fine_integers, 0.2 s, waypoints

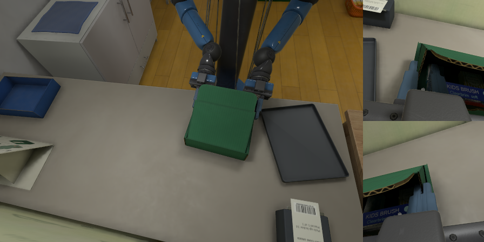R 488 -82 113, 94 -7 -33, -9 -99 -4, 2. L 492 121 117, 94 -4 -33, -3 -100 4, 20. Base. Camera 877 21 719, -45 -20 -87, -26 96 -9
48849,-8237,11336,25388,-1537,18083,200,49167,12068,11670,25182,-19,17946,2007,0,0,0

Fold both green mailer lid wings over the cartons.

48823,-8273,11347,25327,-1558,18110,362,46741,12827,12780,25460,-176,17553,2007,-3,7,4
